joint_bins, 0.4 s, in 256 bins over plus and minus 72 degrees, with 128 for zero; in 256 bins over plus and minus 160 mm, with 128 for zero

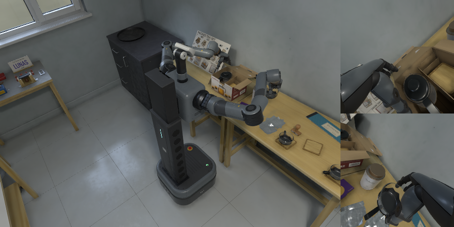R joints 36 107 -28 125 93 -53 22, 538 -329 982, 1 -5 -100, 95 32 0, 53, tips 17 0 124, 28 94 126, 6 45 63, -14 42 56. L joints 71 76 -62 127 62 -72 66, 566 148 953, 0 1 -100, -99 11 0, 70, tips 17 13 122, 29 -104 124, 6 -43 75, -13 -40 66. Torso joints 533. Base. Camera -652 -1008 2055, 36 63 -69, 80 -58 -11

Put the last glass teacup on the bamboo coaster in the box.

148 94 119 135 103 102 150 101 128 128 128 128 128 128 128 128 128 128 128 128 128 128 128 128 128 128 128 185 128 128 128 128 128 128 128 128 128 128 128 128 128 128 128 128
